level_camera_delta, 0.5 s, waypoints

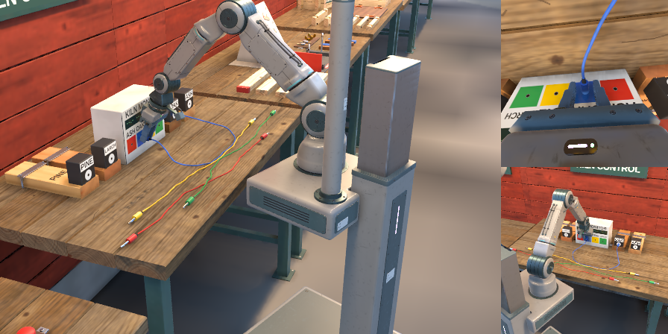R -357 788 1880, -38 91 15, -36 0 -93, 32. Base. Camera 856, 0 43 90, 100 0 0

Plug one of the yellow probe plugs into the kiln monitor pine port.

R526462503501515500500 B500500500
